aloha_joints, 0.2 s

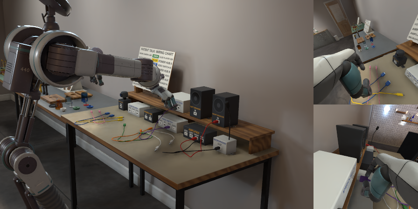R joints 94 -8 -102 47 -127 104 -19, 847 77 921, 36 -12 -93, -13 -99 7, 6, tips 25 39 134, 27 74 136, 9 56 79. L joints 124 78 -122 123 -130 95 -37, 573 512 1036, 25 0 -97, 0 -100 0, 20, tips 24 -30 134, 25 -87 135, 8 -54 93. Torso joints 525. Base. Camera -589 -1731 1571, 57 78 -26, 81 -59 0
[2.170, 1.356, -2.136, 2.149, -2.261, 1.653, -0.649, 0.17, 0.024, -0.030, 0.134, 0.025, -0.087, 0.135, 0.008, -0.054, 0.093, 1.645, -0.132, -1.782, 0.821, -2.215, 1.821, -0.338, 0.05, 0.025, 0.039, 0.134, 0.027, 0.074, 0.136, 0.009, 0.056, 0.079, 0.525, 0.000, 0.000, 0.000]

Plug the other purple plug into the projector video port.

[2.170, 1.356, -2.136, 2.149, -2.261, 1.653, -0.650, 0.17, 0.024, -0.030, 0.134, 0.025, -0.087, 0.135, 0.008, -0.055, 0.093, 1.643, -0.168, -1.789, 0.730, -2.222, 1.783, -0.382, 0.00, 0.027, 0.066, 0.119, 0.033, 0.047, 0.118, 0.009, 0.055, 0.080, 0.525, 0.000, 0.000, 0.000]
